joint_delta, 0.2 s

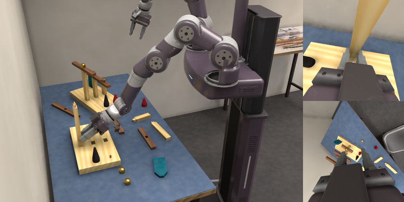R joints 35 14 -9 137 -1 19 75, 353 -397 364, 28 -20 -94, -89 31 -33, 48. L joints -17 60 66 27 47 -36 -23, 628 112 70, 82 20 -53, 24 -97 0, 25. Torso joints 811. Base. Camera 436 1234 845, -9 -87 -48, -99 10 -1

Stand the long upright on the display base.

L500513493494499499501475 B500500500
